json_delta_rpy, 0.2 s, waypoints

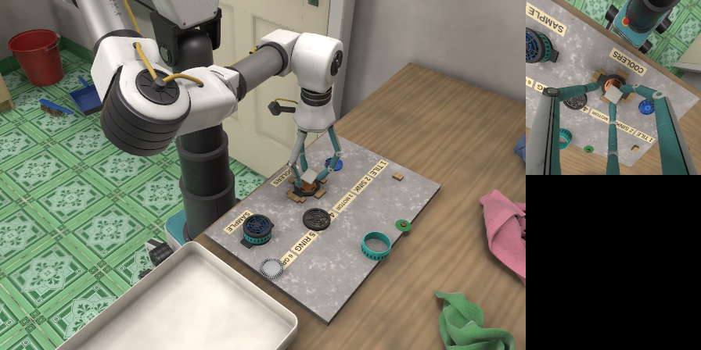R 347 56 63, 0 1 -100, -15 99 1, 41, tips 0 -38 200, 19 10 201, -20 10 202. Base. Camera 853 -524 782, -55 48 -69, 66 75 -1

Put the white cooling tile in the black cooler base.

{"arm": {"position": {"x": -2.6, "y": -3.0, "z": -16.0}, "rotation": {"roll": -0.2, "pitch": 0.2, "yaw": -0.4}, "grip": 0.16, "thumb": {"thumb_x": 0.0, "thumb_y": -0.3, "thumb_z": 0.1}, "index": {"index_x": -6.6, "index_y": -1.0, "index_z": -1.1}, "middle": {"middle_x": 7.2, "middle_y": -1.0, "middle_z": -1.4}}}
